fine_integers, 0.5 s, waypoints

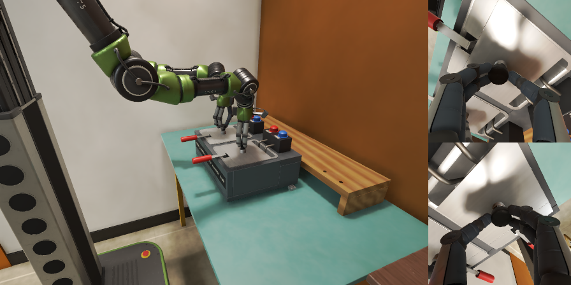R 599 -100 949, -8 -9 -99, -57 -81 12, 23, tips 0 -20 145, 12 20 146, -12 21 146. L 601 100 949, -11 -4 -99, 88 46 -11, 23, tips 0 20 144, 12 -20 146, -12 -20 146. Base. Camera 230 -802 1321, 30 85 -43, 94 -35 -3
59947,-9975,94901,28885,-9219,-731,2332,0,-1987,14466,1152,2048,14605,-1151,2061,14621,60144,9994,94876,-15835,-26282,1391,2321,0,2025,14428,1151,-2000,14599,-1152,-2012,14622,0,0,0

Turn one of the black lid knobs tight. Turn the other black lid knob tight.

60131,-9945,94896,26277,-15494,-852,2811,0,-2298,14476,1151,2342,14625,-1152,2357,14648,60268,9954,94868,-21254,-22049,1093,2748,0,2288,14440,1151,-2253,14617,-1151,-2305,14650,-13,0,0
